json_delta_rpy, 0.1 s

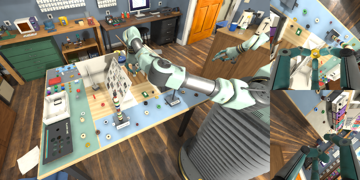R 464 -179 291, 59 28 -76, 69 32 65, 51, tips 0 28 105, 31 18 147, -31 18 147. L 541 498 361, 0 0 -100, -91 41 0, 25, tips 0 21 132, 17 -10 132, -18 -9 132. Base. Camera -76 753 857, 66 -27 -70, -42 -90 -5

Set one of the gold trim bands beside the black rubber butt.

{"right": {"grip": 0.35, "thumb": {"thumb_x": 0.0, "thumb_y": -0.8, "thumb_z": -4.2}}, "left": {"position": {"x": -1.1, "y": -9.2, "z": -12.5}, "grip": 0.07}}
